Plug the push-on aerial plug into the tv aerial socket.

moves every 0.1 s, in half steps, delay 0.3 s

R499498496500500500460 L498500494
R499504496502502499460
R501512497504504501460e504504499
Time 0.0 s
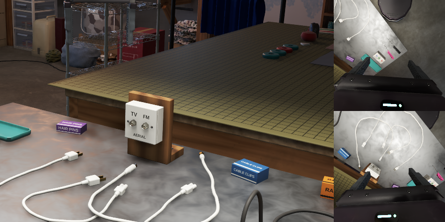C518 R468550523500600500403500476110e488468451 L358526525500600500403500476110e329462453

R504528499509510501500e509508490
R508546499516516503500e521518482
R511562500520520503460
R513570502522524503460
R513576502522526503460
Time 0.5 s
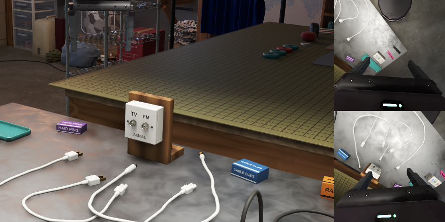C518 R469555523500600505402501482092e489469450 L358526525500600500403500476110e329462453

R511576502524526502500e532562476
R511574502525524499500e518540481
R513572500525524497500
R515572499524526496500
R517574500524526496500
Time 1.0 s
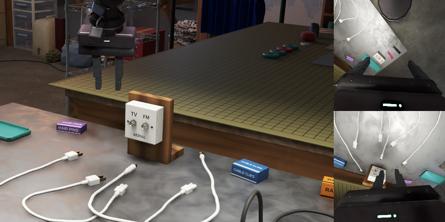C518 R473576524501597525400500505030e500485442 L358526525500600500403500476110e329462454

R517574500524524496500
R519574499523524494500
R518570498521524492500
R516562498519522493500
R512548498515518495500
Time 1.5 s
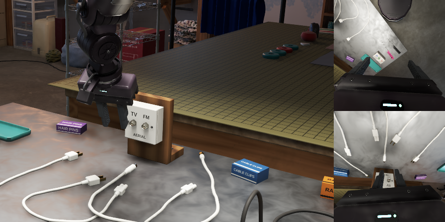C518 R477596525513589544404500528030e502491441 L358526525500600500403500476110e329462453

R509530497511512494500
R506514498
hold
hold
hold
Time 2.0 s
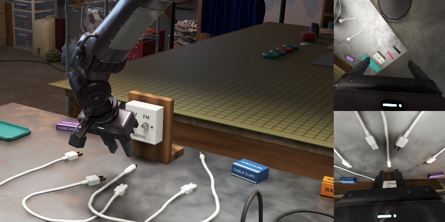C518 R480610525526581553410500544030e503504443 L358526525500600500403500476110e329462453

hold
hold
R498496494
hold
R499496496
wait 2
R501506504
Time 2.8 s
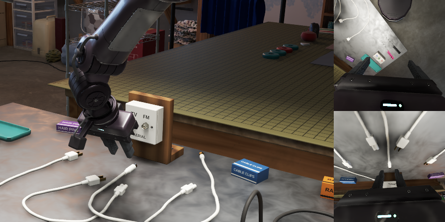C518 R481610525526581553410500544030e503504443 L358526525500600500403500476110e329462453

R504518511
R510530522
R512538528
R511536526
R509530520
R507522514
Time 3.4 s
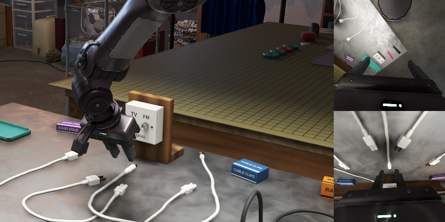C518 R482614528526581553410500544030e503510443 L358526525500600500403500476110e329462453

R503516509
R501508504
hold
hold
R499498498500498500470
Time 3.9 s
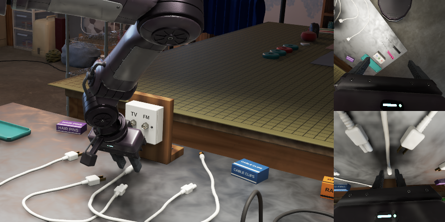C518 R485623534526581553410500544030e501521443 L358526525500600500403500476110e329462453

hold
hold
hold
hold
hold
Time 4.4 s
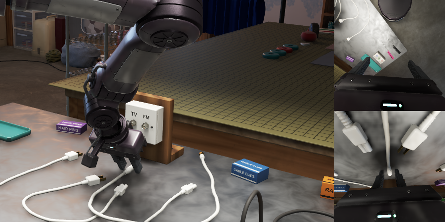C518 R485623534525581553410500543030e501521443 L358526525500600500403500476110e329462453

hold
hold
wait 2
R496486495
R495474493
R491454488502502499500
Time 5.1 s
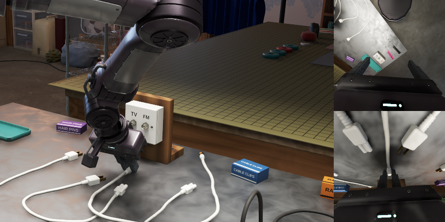C518 R485623534525581553410500543012e501521443 L358526525500600500403500476110e329462453

R484436487
R478430487500504500500
R473436491498506501500
R474446499500508500500
R481456505500508500500 L499500496
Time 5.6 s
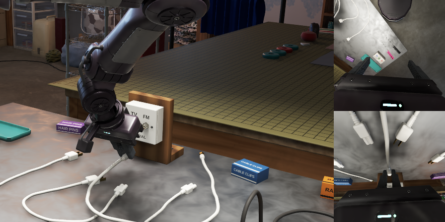C518 R482612532526581553410500544012e502513443 L358526525500600500403500476110e329462453

R491468516500506500500
R503480525500504500500
R508490523
R509494518
R505496509
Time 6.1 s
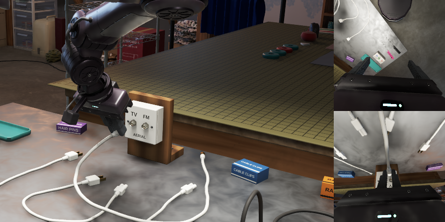C518 R478601534529581551413500549012e502511444 L358526525500600500403500476110e330462453

hold
hold
hold
hold
R501498502500502500500
R500500506
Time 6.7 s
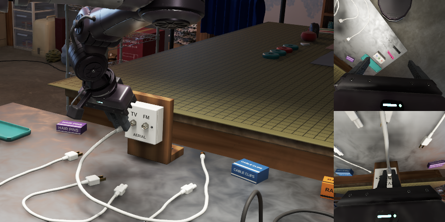C518 R480600538529581551413500550012e502515444 L358526525500600500403500476110e329462453

R500498506500502500500
R502498506
R504496505
R504496505
R504496505
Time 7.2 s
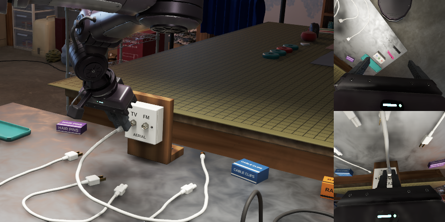C518 R480600539530581551414500551012e501517445 L358526525500600500403500476110e329462453

R505498507
R505498507
R505498507
R508498510
R509498514
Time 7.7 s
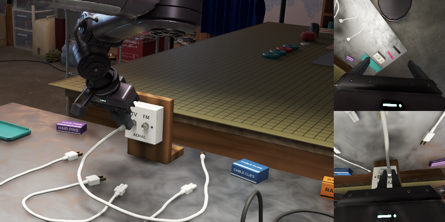C518 R481600541530581551414500551012e501518445 L358526525500600500403500476110e329462453

R510498516
R510498516
R510498516
hold
hold
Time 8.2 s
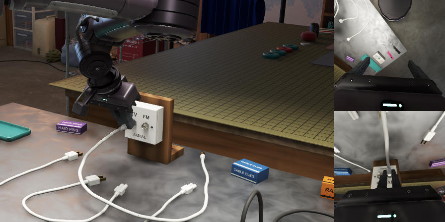C518 R482600542529582550414500551012e500520446 L357526524500600500403500476110e330462454

R503498501
R498498494
R497498492
hold
hold
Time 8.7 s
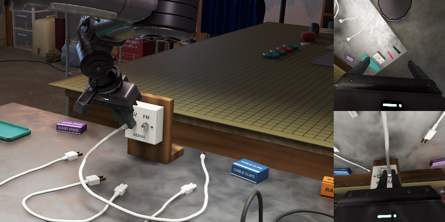C518 R482600543529582550414500551012e500520446 L357526524500600500403500476110e330462454

hold
R498498494499500498522
hold
hold
hold
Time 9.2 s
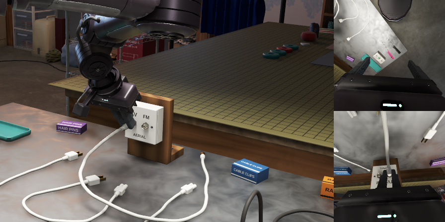C518 R482600543530581551414500551012e501519446 L358526525500600500403500476110e330462454

hold
hold
hold
hold
R499496498
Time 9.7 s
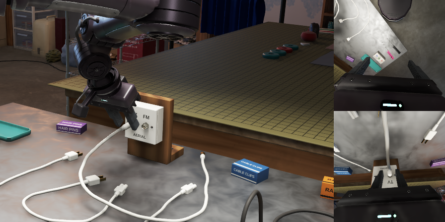C518 R482600542530581551414500551034e501519446 L358526524500600500403500476110e329462453

R496488495
R494478489
R492460484
R489446476
R487438475
R487440477
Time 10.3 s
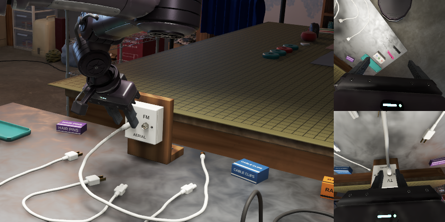C518 R481598542530581551414500551034e501518445 L358526525500600500403500476110e329462453

R489456483
R493472488
hold
R499496496
hold
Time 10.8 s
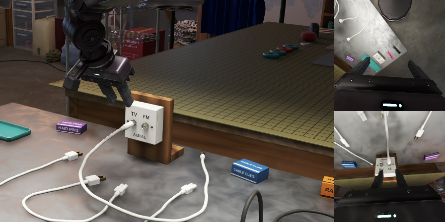C518 R478584537530581551414500551034e502509444 L358526525500600500403500476110e330462453

hold
hold
hold
hold
hold
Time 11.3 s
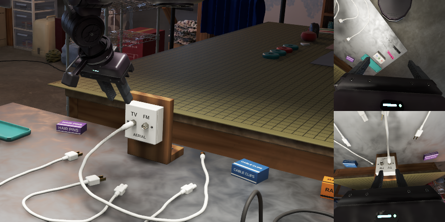C518 R478583536530581551414500551034e503508444 L358526525500600500403500476110e330462454

hold
hold
hold
hold
hold
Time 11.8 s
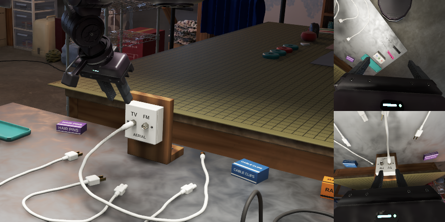C518 R478583536530581551414500551034e503508444 L358526525500600500403500476110e330462453

done
